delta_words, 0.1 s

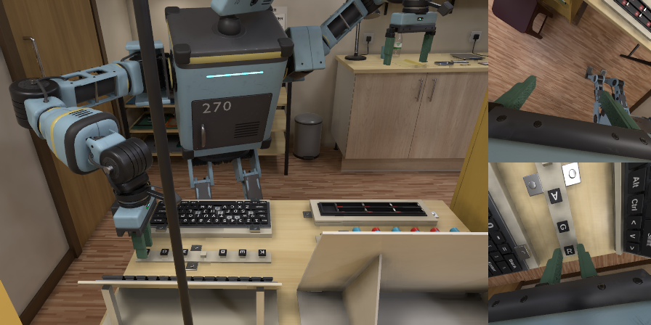R -224 477 544, 0 100 0, -3 0 -100, 26. L 457 175 969, 0 100 0, -96 0 -27, 110. Base. Camera 1357, -1 46 89, 100 2 0

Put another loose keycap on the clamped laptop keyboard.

R down 2 tipaway 0 close 3 L right 0
